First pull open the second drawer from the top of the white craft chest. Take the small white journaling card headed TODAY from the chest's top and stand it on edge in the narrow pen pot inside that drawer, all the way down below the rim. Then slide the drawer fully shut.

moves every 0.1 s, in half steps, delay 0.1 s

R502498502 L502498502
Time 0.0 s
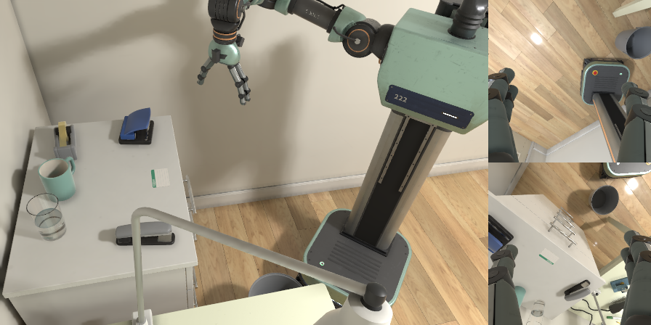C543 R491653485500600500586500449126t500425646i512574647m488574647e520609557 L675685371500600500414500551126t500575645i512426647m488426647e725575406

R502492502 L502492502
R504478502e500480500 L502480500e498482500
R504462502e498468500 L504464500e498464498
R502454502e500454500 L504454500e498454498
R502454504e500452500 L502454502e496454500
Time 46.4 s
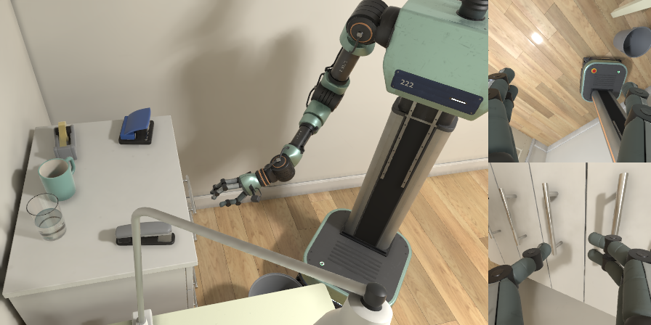C543 R492752470414547478455412488045t500468645i512531647m488531647e581690543 L675673371500600500414500551126t500575645i512426647m488426647e724562406

done
